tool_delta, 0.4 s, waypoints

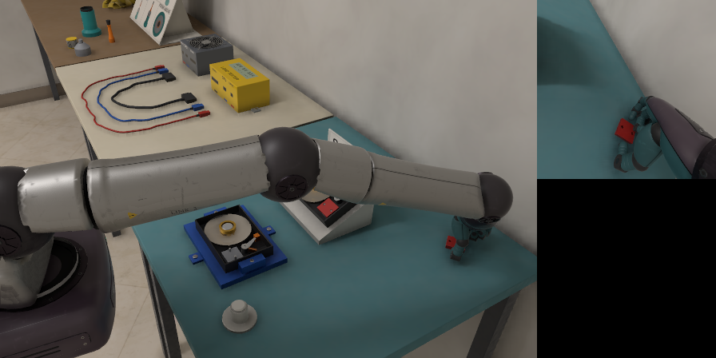R 374 670 708, 0 100 -1, 41 1 91, 27, tips 16 18 106, 16 76 107, 6 44 75, -10 40 66, -21 39 59. Base. Camera 668, 0 58 82, 100 1 0

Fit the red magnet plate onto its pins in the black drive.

R500500501500500500494t501504500i501495500m500500500r500500500l500500500
